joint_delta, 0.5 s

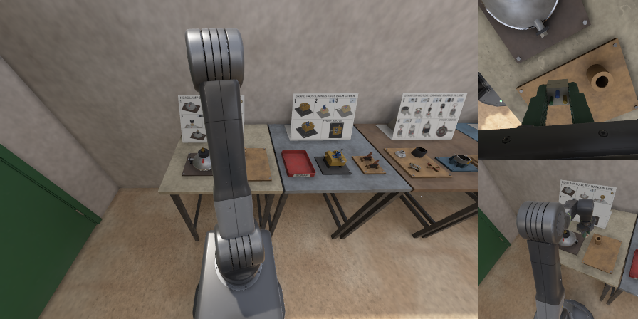R joints -11 35 84 0 61 -56, 562 34 1014, 0 0 -100, 92 -38 0, 25. Torso joints 493. Camera -87 -1 1537, 71 -1 -71, -1 -100 0

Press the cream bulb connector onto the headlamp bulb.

R405518468506516991475
